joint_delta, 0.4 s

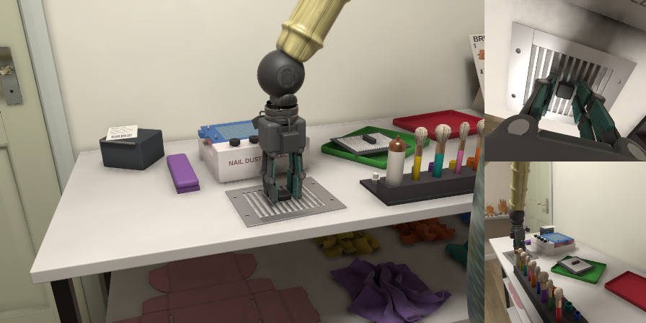R joints 136 -2 36 118 -47 -33 84, 568 70 26, 0 0 -100, -23 -97 0, 39. Torso joints 531. Base. Camera -50 513 387, 81 -46 -37, -51 -86 -4

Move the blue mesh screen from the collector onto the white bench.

R537538531501529442473500 B500500500
